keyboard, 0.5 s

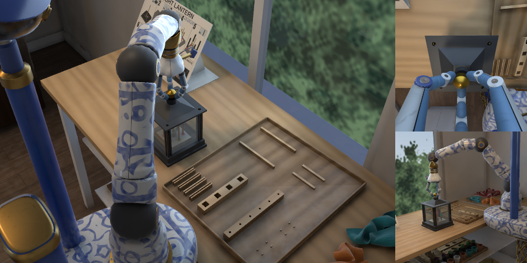R -87 906 1151, -1 100 0, 13 0 -99, 24, tips 0 -20 146, 17 10 147, -16 10 146. Base. Camera 1135, 0 68 73, 100 0 0

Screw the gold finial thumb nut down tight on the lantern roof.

> f1 q34 z6 thumb -1 -9 2 index 14 6 5 middle -13 7 6
